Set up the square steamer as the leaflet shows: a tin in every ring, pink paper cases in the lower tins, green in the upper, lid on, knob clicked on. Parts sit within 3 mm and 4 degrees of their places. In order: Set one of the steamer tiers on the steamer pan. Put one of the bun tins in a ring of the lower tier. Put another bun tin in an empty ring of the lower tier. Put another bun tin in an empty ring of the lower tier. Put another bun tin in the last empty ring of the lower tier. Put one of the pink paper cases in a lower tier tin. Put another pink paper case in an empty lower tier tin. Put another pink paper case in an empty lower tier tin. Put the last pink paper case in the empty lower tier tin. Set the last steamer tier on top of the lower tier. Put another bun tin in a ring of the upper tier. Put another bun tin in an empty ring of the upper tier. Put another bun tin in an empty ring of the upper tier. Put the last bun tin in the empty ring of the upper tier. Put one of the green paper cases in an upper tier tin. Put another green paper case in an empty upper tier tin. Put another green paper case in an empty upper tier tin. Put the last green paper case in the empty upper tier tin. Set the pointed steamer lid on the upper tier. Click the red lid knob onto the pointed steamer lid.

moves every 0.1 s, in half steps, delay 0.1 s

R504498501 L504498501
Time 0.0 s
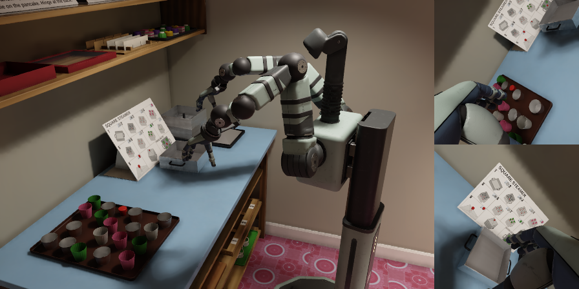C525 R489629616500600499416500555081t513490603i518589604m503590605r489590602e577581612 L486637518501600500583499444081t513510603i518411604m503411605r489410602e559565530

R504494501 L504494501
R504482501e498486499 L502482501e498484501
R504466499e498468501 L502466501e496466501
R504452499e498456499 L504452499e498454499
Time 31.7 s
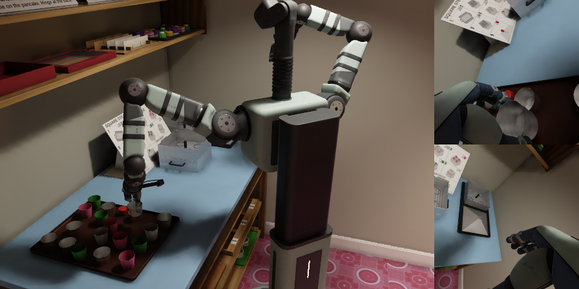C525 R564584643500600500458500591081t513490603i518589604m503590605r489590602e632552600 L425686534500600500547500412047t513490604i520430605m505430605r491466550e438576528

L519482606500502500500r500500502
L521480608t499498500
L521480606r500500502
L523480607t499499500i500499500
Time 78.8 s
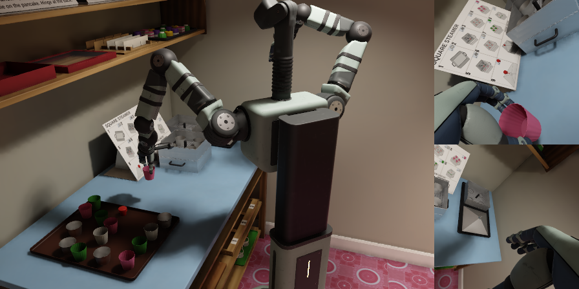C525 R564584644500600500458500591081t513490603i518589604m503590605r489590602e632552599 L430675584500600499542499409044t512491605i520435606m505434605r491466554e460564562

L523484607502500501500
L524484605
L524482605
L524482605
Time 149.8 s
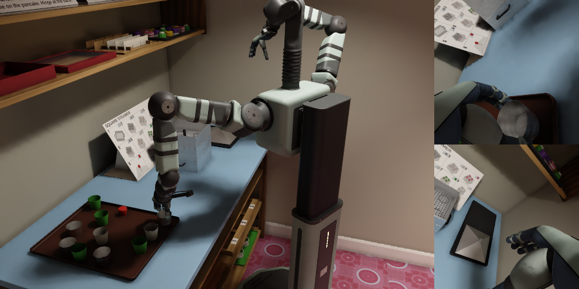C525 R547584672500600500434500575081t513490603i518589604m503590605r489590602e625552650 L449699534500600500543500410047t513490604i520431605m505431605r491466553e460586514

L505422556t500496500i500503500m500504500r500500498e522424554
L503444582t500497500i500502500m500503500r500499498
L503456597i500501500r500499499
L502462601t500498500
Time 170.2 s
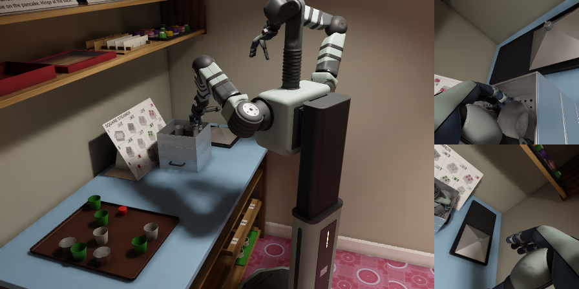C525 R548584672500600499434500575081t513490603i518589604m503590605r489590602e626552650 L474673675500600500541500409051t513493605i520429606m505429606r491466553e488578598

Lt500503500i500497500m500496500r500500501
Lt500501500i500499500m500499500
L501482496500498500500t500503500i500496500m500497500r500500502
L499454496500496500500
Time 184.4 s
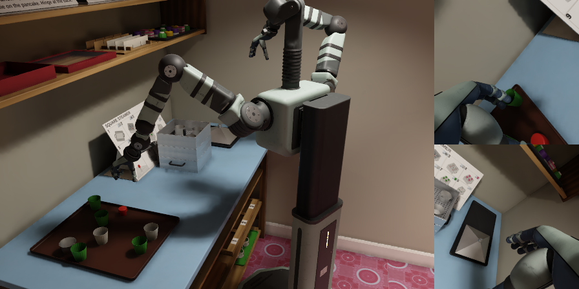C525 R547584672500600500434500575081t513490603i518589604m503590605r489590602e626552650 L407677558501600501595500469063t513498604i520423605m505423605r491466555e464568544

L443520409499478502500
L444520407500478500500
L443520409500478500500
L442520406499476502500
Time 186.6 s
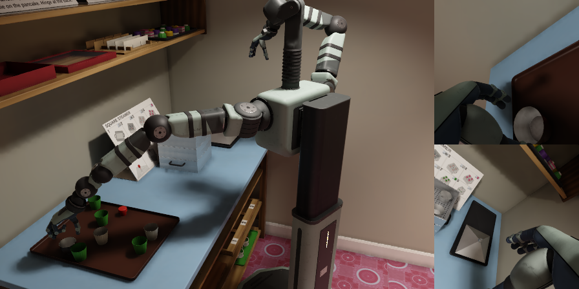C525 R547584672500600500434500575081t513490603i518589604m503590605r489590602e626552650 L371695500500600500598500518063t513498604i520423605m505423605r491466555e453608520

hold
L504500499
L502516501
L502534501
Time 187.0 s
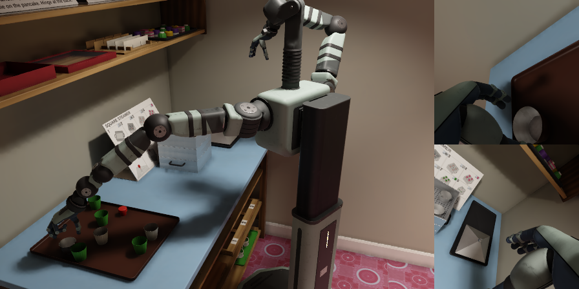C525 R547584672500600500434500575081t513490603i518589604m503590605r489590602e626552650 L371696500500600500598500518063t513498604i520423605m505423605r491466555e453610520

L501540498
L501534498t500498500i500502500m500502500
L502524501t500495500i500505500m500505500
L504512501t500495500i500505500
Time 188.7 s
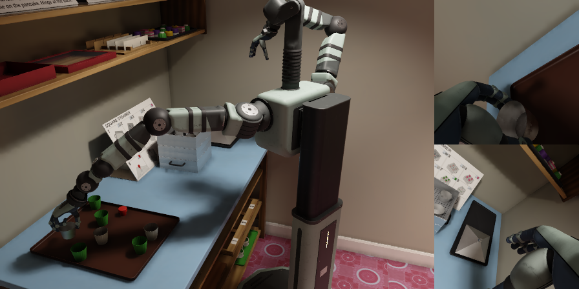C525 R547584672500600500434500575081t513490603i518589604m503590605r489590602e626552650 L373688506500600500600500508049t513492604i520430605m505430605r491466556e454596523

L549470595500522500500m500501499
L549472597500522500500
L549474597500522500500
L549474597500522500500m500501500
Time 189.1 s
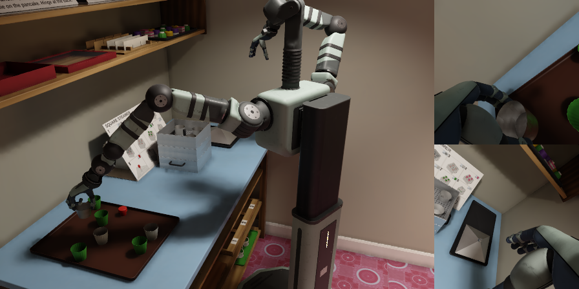C525 R547584672500600500434500575081t513490603i518589604m503590605r489590602e626552650 L382682527500600500600500491049t513492604i520430605m505430605r491466556e456582533

L549474597501522498500
L548474599501522498500t499499500
L547474597500522500500
L547474597500522500500
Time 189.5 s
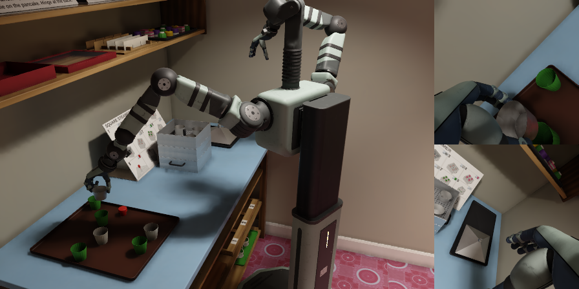C525 R547584672500600500434500575081t513490603i518589604m503590605r489590602e626552650 L392677547500600500597500476049t512492604i520430605m505430605r491466556e461573543

L549474597500522500500m500501501
L549474597500522500500
L549476595500522500500t500498500
L549474597500522500500
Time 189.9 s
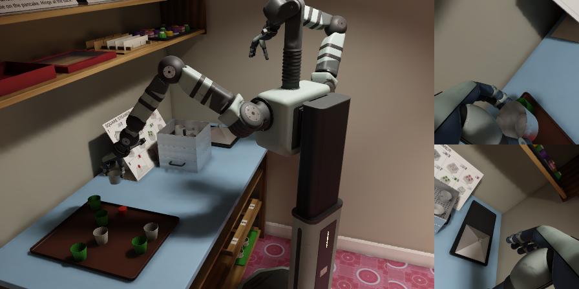C525 R547584672500600500434500575081t513490603i518589604m503590605r489590602e626552650 L400672565500600500593500462049t512492604i520430605m505430606r491466556e464568550

L547474597501522498500t501498500
L547474597501522498500m500501499
L547474597500522500500
L549474597500522500500
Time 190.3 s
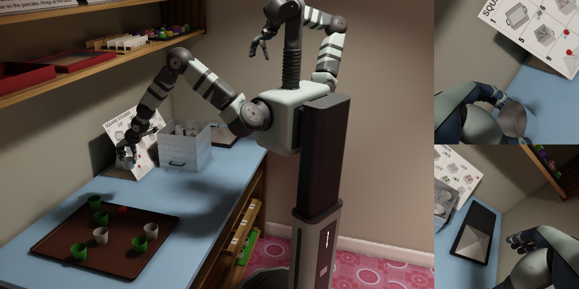C525 R547584672500600500434500575081t513490603i518589604m503590605r489590602e626552650 L411667588500600500584500446049t513491604i520430605m505430605r491466556e472562562

L549474597500522500500
L549474597500522500500
L547474597502522501500
L547474597502522501500
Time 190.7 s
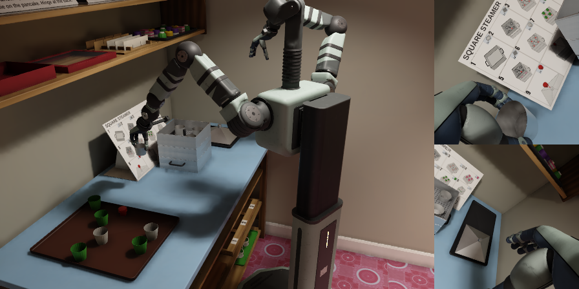C525 R547584672500600500434500575081t513490603i518589604m503590605r489590602e626552650 L420662609500600499575500434049t513491604i520430605m505430605r491466556e479560571

L547476597500522500500m499502500
L549478597500522500500
L549480597501522498500t500499500
L549484597501522498500
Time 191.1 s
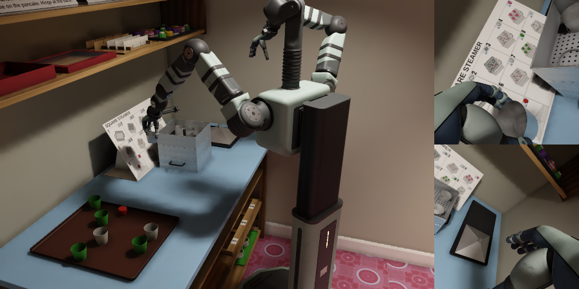C525 R547584672500600500434500575081t513490603i518589604m503590605r489590602e626552650 L430657630500600500563500423049t513491604i520430605m505430605r491466556e485560579

L547490597502522501500m501501500
L547498597502524501500
L546506594500524500500
L537528573500520500500
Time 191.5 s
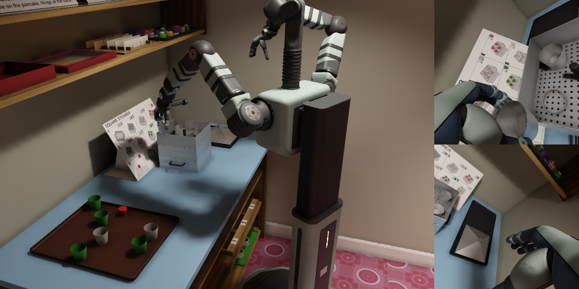C525 R548584672500600500434500575081t513490603i518589604m503590605r489590602e626552650 L439656651500600500550500413049t513491604i520430605m505430605r491466556e488565588

L521552542500514500500
L509558513502508501500
L502544501
L501522496
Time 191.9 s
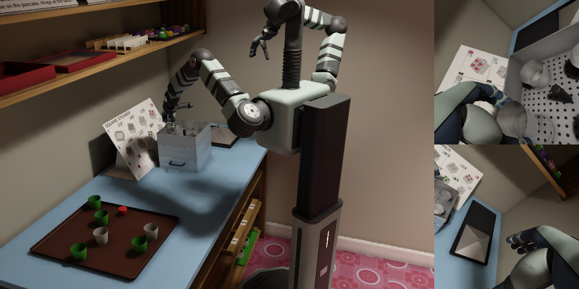C525 R548584673500600499434500575081t513490603i518589604m503590605r489590602e626552650 L443665659500600499542499409049t513491604i520430605m505430605r491466556e486572592

L501506496
L501500496t499499500
hold
hold
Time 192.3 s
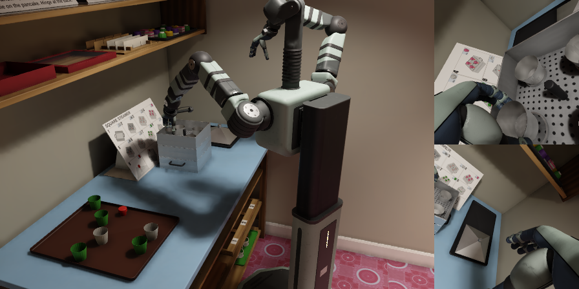C525 R548584672500600500434500575081t513490603i518589604m503590605r489590602e626552650 L443668659500600500542500409049t512491604i520430605m505430605r491466556e485574593

hold
hold
L497500495
hold
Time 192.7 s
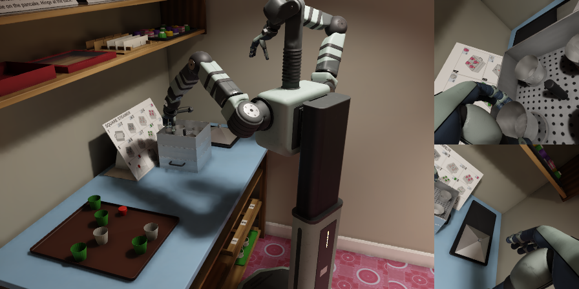C525 R548584672500600499434500575081t513490603i518589604m503590605r489590602e626552650 L443668659500600500542500409049t512491604i520430605m505430605r491466556e485574593

Lt500498500
hold
Lt501498500
hold
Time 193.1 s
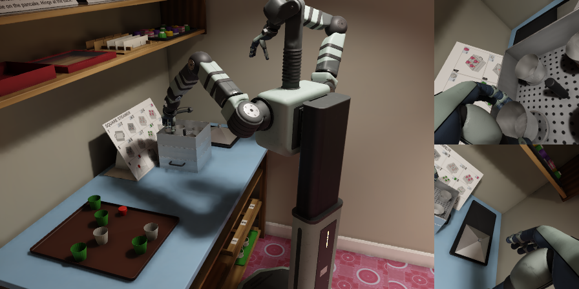C525 R548584672500600499434500575081t513490603i518589604m503590605r489590602e626552650 L443668659500600500542500409049t512491604i520430605m505430605r491466556e485574593

L502506499
L506518502500502500500
L506522502
L502520499t500499500i500499500m500500499
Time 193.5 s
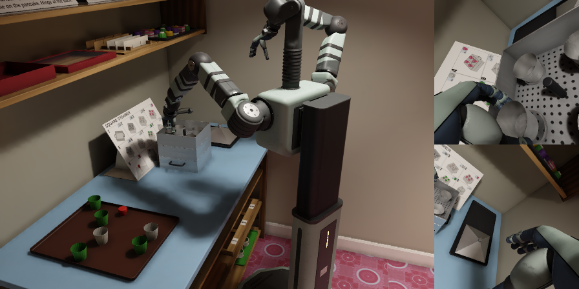C525 R548584672500600499434500575081t513490603i518589604m503590605r489590602e626552650 L443670659500600500541500409049t513491604i520430605m505430605r491466556e485575594

L501512498t500504500i500496500m500496499
L501506498t500506500i500495500m500495500
Lm500495500
L501500496t500503500m500498501
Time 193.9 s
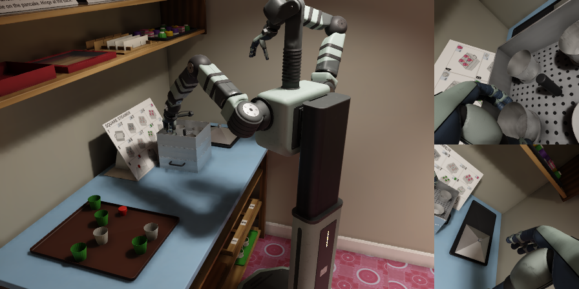C525 R548584672500600499434500575081t513490603i518589604m503590605r489590602e626552650 L443673659500600500541500409055t513494605i520427605m505427605r491466556e484577595

hold
hold
L501470498t500499500m500501500
L498442493500498500500
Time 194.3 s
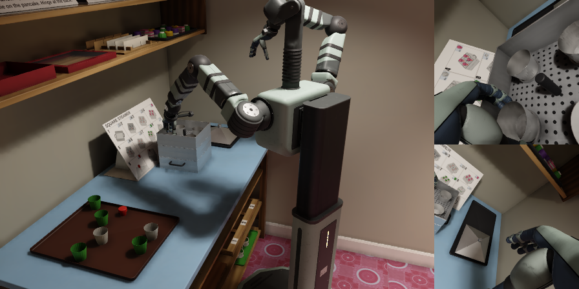C525 R548584672500600499434500575081t513490603i518589604m503590605r489590602e626552650 L443673659500600500541500409060t513497605i520425605m505425606r491466556e484577595

L487434467
L475446436500498500500
L462470414500496500500
L452490401
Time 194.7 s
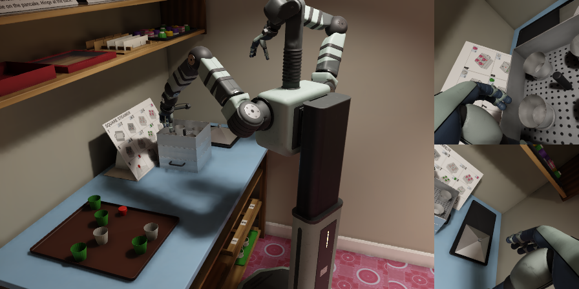C525 R548584672500600499434500575081t513490603i518589604m503590605r489590602e626552650 L439661649500600500543500410058t513496605i520425605m505425605r491466556e484567586

L450506394500496500500
L451512394
L454518399500498500500
L455524397498496499500
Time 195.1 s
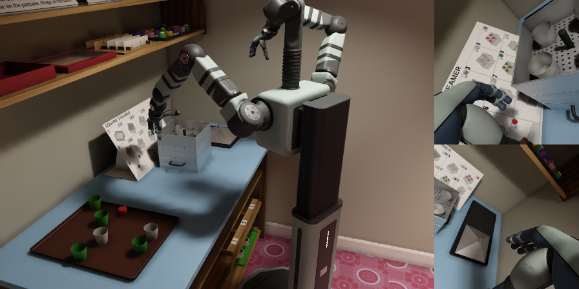C525 R547584672500600499434500575081t513490603i518589604m503590605r489590602e626552650 L430662630500600500544501410058t513496605i520425605m505425605r491466556e479564578

L454530399
L454530399500496500500
L454532399
L454532399500496500500
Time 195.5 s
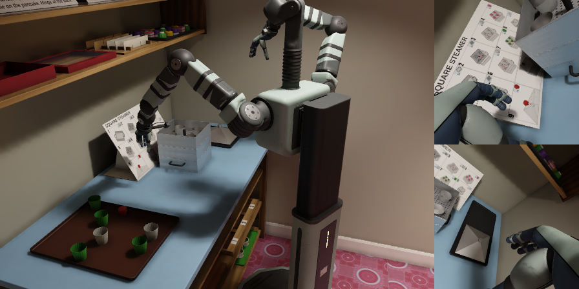C525 R547584672500600499434500575081t513490603i518589604m503590605r489590602e626552650 L420669609500600500547500412058t513496605i520425605m505425605r491466556e470567567

L454532399
L456530402500498500500
L456530400500496500500
L456532400
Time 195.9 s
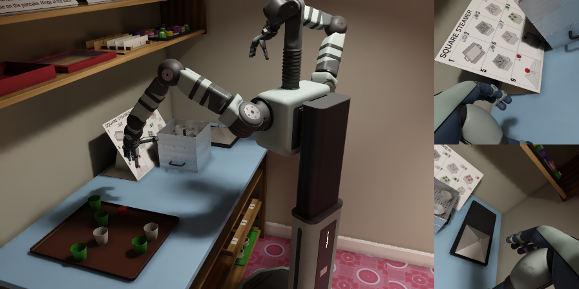C525 R547584672500600500434500575081t513490603i518589604m503590605r489590602e626552650 L410675588500600500548500413058t513496605i520425605m505425605r491466556e462573555

L456530402500496500500
L456530402
L457530402500496500500
L457530402
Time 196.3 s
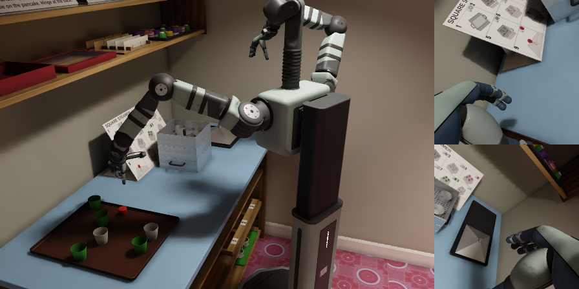C525 R547584672500600500434500575081t513490603i518589604m503590605r489590602e626552650 L401682567500600500551500414058t513496605i520425605m505425605r491466556e456582543

L457530404500496500500
L456530406
L462528416
L471526429499498502500
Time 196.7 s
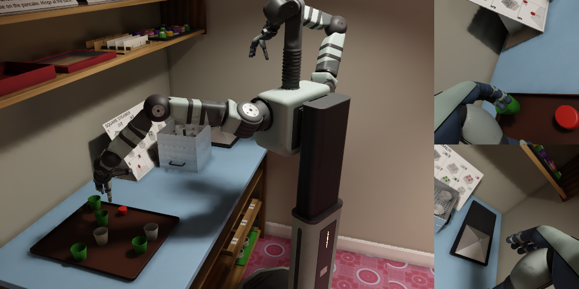C525 R547584672500600500434500575081t513490603i518589604m503590605r489590602e626552650 L390690545501600500552500415058t513496605i520425605m505425605r491466556e453599527

L482524455
L492522479
L500512494
L502502499500498500500
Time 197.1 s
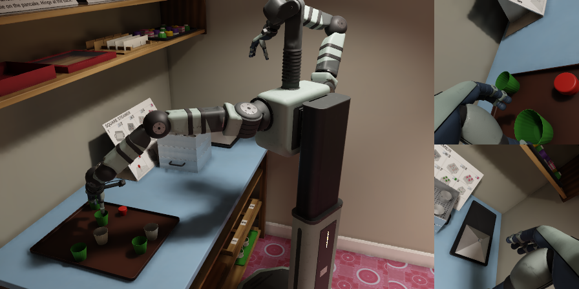C525 R547584672500600500434500575081t513490603i518589604m503590605r489590602e626552650 L388695538500600500553500415058t513496605i520425605m505425605r491466556e453607522

hold
hold
L504498501
hold
L504502499
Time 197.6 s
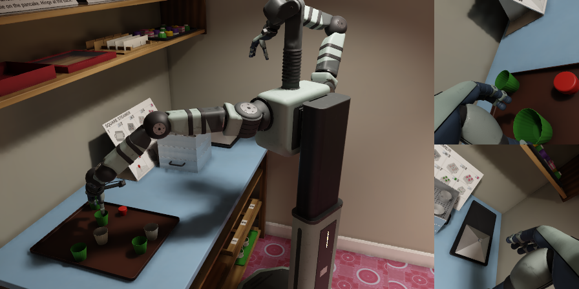C525 R547584672500600500434500575081t513490603i518589604m503590605r489590602e626552650 L388695538500600500554500416058t513496605i520425605m505425605r491466556e453607522

L506508495
L506510493
L508504494
L505506497
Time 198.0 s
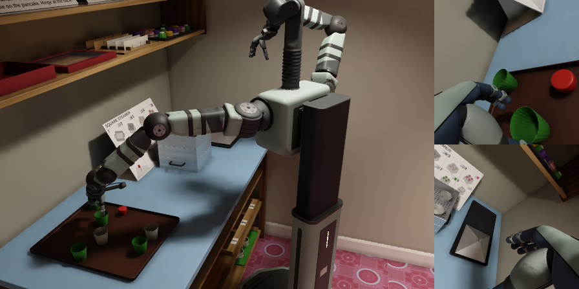C525 R547584672500600500434500575081t513490603i518589604m503590605r489590602e626552650 L388697538500600500554500416058t513496605i520425605m505425605r491466556e453608521

L504518499
L504524499t500497500i500503500m500503500
L504518499t500495500i500505500m500505500
L502510501i500505500m500505500
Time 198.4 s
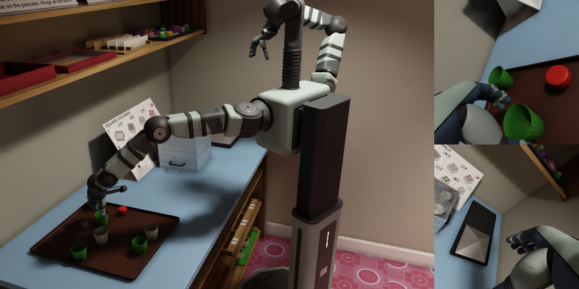C525 R547584672500600500434500575081t513490603i518589604m503590605r489590602e626552650 L388700537500600500554500416057t513496605i520426605m505426605r491466556e453611521

Lt500495500i500505500m500505500
Lt500498500i500501500m500501500
Lt500493500i500503500m500504499r500500498
Lt500498500i500501500m500501500r500501500
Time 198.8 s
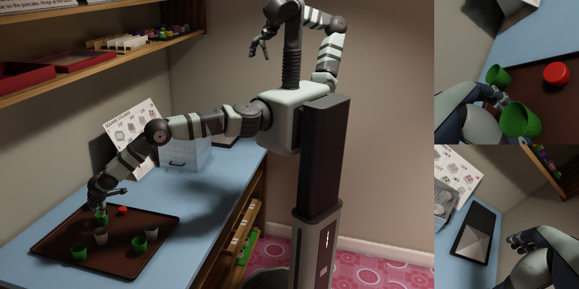C525 R547584672500600500434500575081t513490603i518589604m503590605r489590602e626552650 L388702537500600500554500416046t513490605i520431605m505432606r491466556e453613521

Lt500496500i500502500m500503500
L504486499t500492499i499505499m500505499r500500498
L504464499t500488498i499506499m500506498
L506436508500502500500t500491499i500505500m500505499
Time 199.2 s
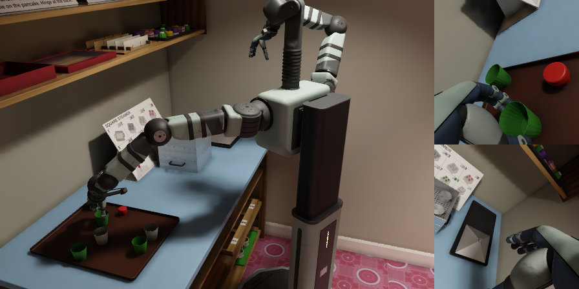C525 R547584672500600500434500575081t513490603i518589604m503590605r489590602e626552650 L388701537500600500554500416043t513489605i520433605m505433605r491467555e453612521

L511414520t501492499r500500498
L521414542500502500500t501495500i500503500m500503500r500500498
L534432568500502500500t500496500r500500498
L541454587500502500500t500497500i500502500m500502500r500499498
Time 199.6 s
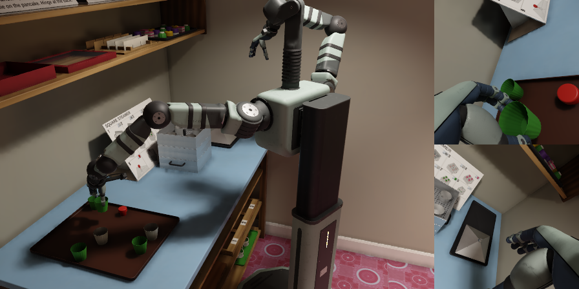C525 R547584672500600500434500575081t513490603i518589604m503590605r489590602e626552650 L391684544500600500553500415043t513488605i520433605m505433605r491466552e454592528

L545464596500504500500t500497500i500501500r500499500
L547466597t500498500m500501500
L547466597r500500502
L546464599500502500500
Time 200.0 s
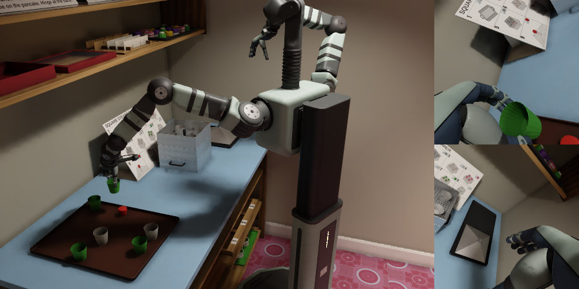C525 R547584672500600500434500575081t513490603i518589604m503590605r489590602e625552650 L400677564500600500551500414044t513489605i520433605m505433605r491465551e457579542

L546464599500504500500t500498500r500501502
L547466597500504500500
L545466596500504500500
L544466598r500500501
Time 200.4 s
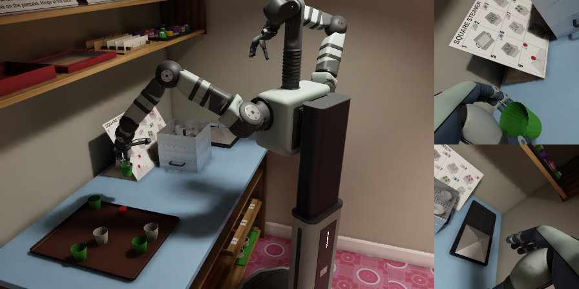C525 R547584672500600500434500575081t513490603i518589604m503590605r489590602e626552650 L409670584500600500549500413044t513490605i520433605m505433605r491466553e464570555

L544466598500502500500
L546464599500502500500
L547464597500504500500
L547466597
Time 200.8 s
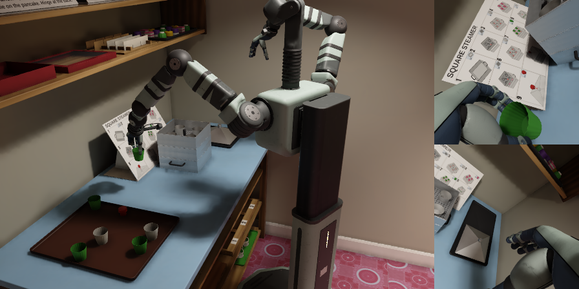C525 R547584672500600500434500575081t513490603i518589604m503590605r489590602e626552650 L416664603500600500548500412044t513490605i520433605m505433605r491466554e470565564

L545468596502502501500
L545466596502502501500
L544468598500504500500
L544474598
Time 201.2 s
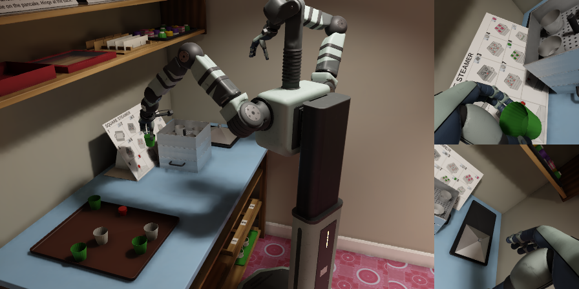C525 R547584672500600500434500575081t513490603i518589604m503590605r489590602e626552650 L426657626500600500546500411044t513490605i520433605m505433605r491466554e481562576

L546480599502502501500
L546486601502502501500
L546494599500504500500
L546498599
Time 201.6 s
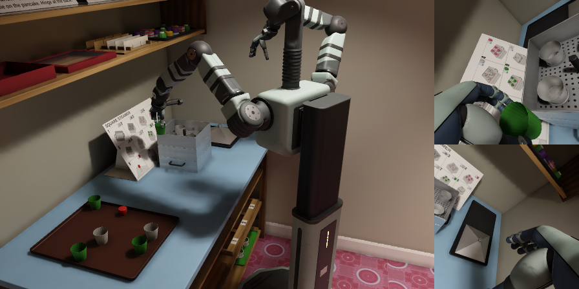C525 R548584672500600500434500575081t513490603i518589604m503590605r489590602e626552650 L434653645500600500545500410044t513490605i520433605m505433605r491466554e486563584

L548500601502502501500
L548498601502502501500
L546498599502504501500
L541506589
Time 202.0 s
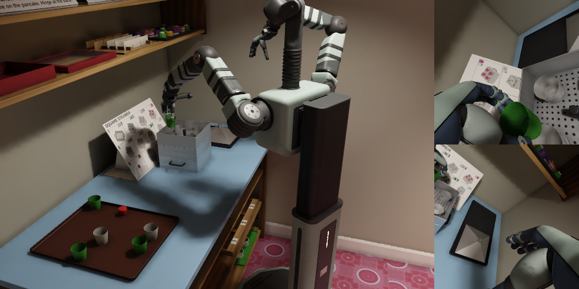C525 R548584672500600499434500575081t513490603i518589604m503590605r489590602e626552650 L445653669500600500542500409044t513490605i520433605m505433605r491466554e492572596

L532524570
L519534541
L508532515
L502522501
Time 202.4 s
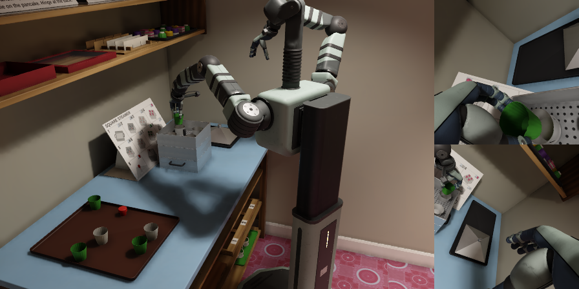C525 R548584673500600499434500575081t513490603i518589604m503590605r489590602e626552650 L450659682500600500542500409044t513490605i520433605m505433605r491466554e493581602

hold
L499500496500502500500
hold
hold
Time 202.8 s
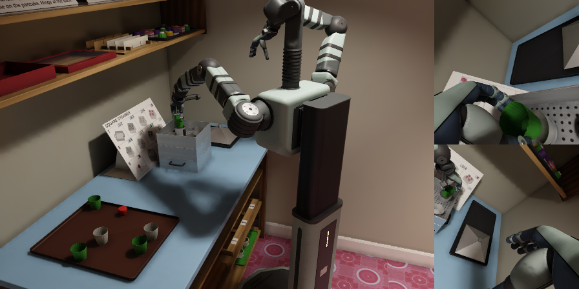C525 R548584672500600499434500575081t513490603i518589604m503590605r489590602e626552650 L450661682500600500541500409044t513490605i520433605m505433605r491466554e493582603

L501514496
L501526496
L501532496
L499530498
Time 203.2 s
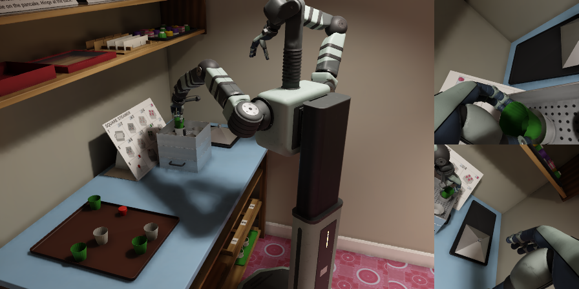C525 R548584672500600499434500575081t513490603i518589604m503590605r489590602e626552650 L451663682500600500541500409044t513490605i520433605m505433605r491466554e492584603

L499526498
L501520496t500499500i500501500m500501500
L501510496i500501500m500501500
L501506496t500501500i500499500m500499500
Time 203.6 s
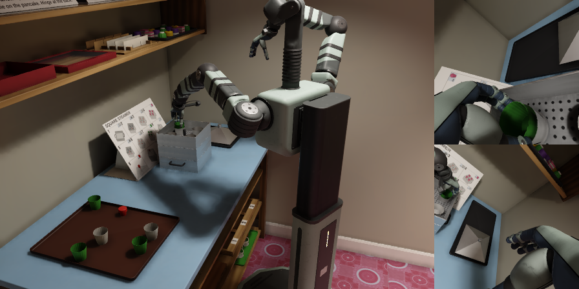C525 R548584673500600499434500575081t513490603i518589604m503590605r489590602e626552650 L450669683500600500541500409044t513490605i520433605m505433605r491466554e491587604

hold
Lt500501500i500498500m500498500
Lt500501500
Lt500503500i500497500m500497500
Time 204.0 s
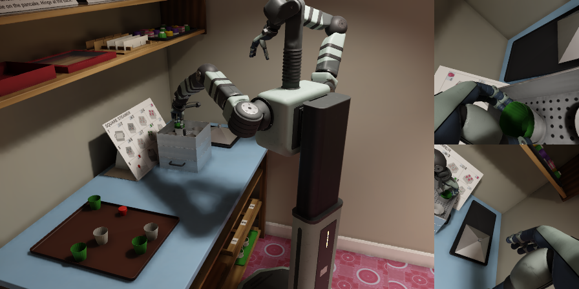C525 R548584672500600499434500575081t513490603i518589604m503590605r489590602e626552650 L450670682500600500541500409047t513491605i520432605m505432605r491466554e491588604

Li500496500m500496500r500500501
hold
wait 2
L503498497t500499500i500502500m500502500r500500501
Lt500496500i500505500m500505500
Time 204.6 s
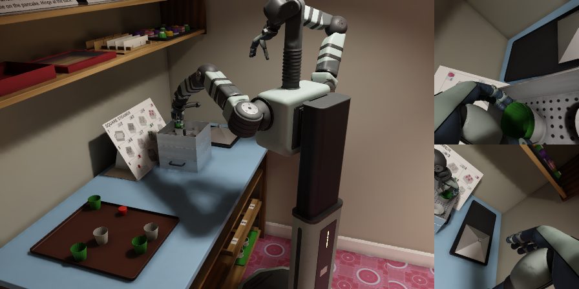C525 R548584672500600499434500575081t513490603i518589604m503590605r489590602e626552650 L450670682500600500541500409053t512494605i520428605m505428605r491466555e491588604

hold
L501498498t500499500i499501500m500501500
Lt500494499i499503499m500503499r500500499
Lt501489499i499505500m500505499r500500497
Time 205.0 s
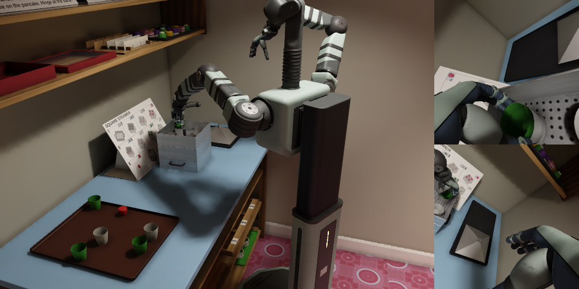C525 R548584672500600499434500575081t513490603i518589604m503590605r489590602e626552650 L451670683500600500541500409046t513490605i520432605m505432605r491466556e491588604

Lt501487499i500506500m500507499
L499498498t501489499m500506499
L497498497t500491499r500500498
Lt500494499i500504499m500504499r500500498
